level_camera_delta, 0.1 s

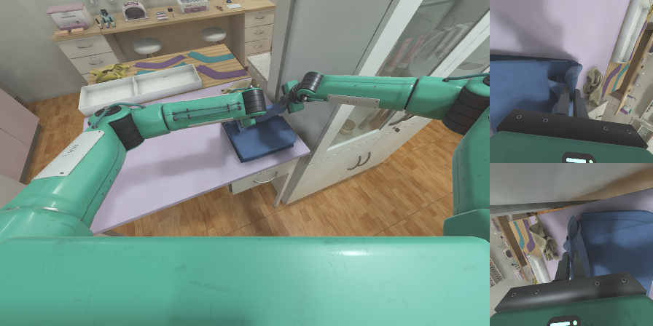R 161 494 641, -26 77 59, 31 64 -70, 8. L -28 492 561, -25 76 60, -28 -65 70, 9. Base. Head 0 56. Camera 1489, 0 83 55, 100 0 0

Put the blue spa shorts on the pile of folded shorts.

R507515484501500501497 L507516483501499500496 B500500500
